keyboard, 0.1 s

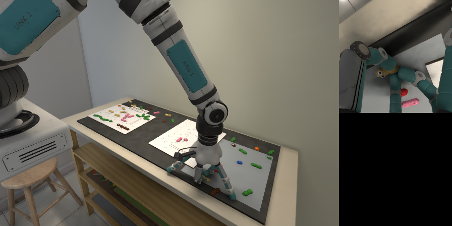R 125 444 438, 0 100 0, 49 0 87, 11, tips 0 -14 133, 107 -35 134, 7 10 132, -9 12 134, -108 -35 133. Base. Camera 453, 1 43 90, 100 -3 0

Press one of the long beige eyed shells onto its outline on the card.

> x11 little 2 1 2
